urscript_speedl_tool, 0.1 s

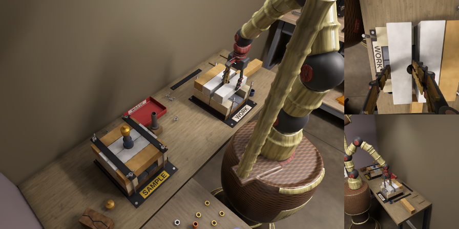R 318 826 970, -2 100 2, -72 -3 69, 61. Base. Camera 981, 0 74 67, 100 0 0

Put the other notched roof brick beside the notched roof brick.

speedl(in_tool([0.006, -0.008, -0.043, -0.62, -0.01, -0.01]), a=5)
rq_move(137)
set_base([0.000, 0.000, 0.00])
